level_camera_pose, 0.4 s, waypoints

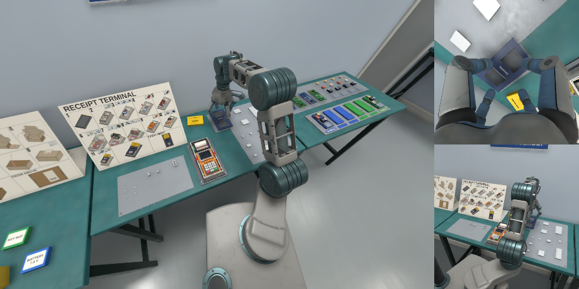R 22 563 631, -3 100 5, -90 0 -43, 83, tips 0 -50 158, 51 0 158, 0 51 158, -51 0 158. Base. Camera 636, 0 81 59, 100 0 0
R505641408497600505410500457083t500500500i500500500m500500500r500500500 B500500500

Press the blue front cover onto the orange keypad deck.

R506644409497600506408500461074t500503500i496500500m500496500r504500500
